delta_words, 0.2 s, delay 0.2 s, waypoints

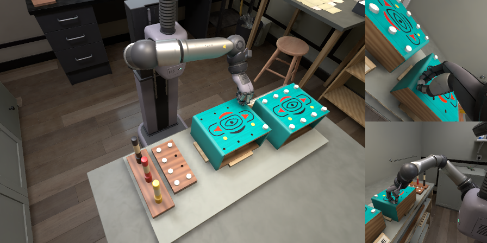R 246 551 522, -1 100 0, 50 1 -87, 10, tips 13 28 105, 20 51 105, 5 51 105, -8 35 49. Base. Camera 708, 4 80 60, 100 -4 0

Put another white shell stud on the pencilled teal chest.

R right 0 ccw 1 tipleft 1 open 7t500496500i500504500m500504500 B500500500
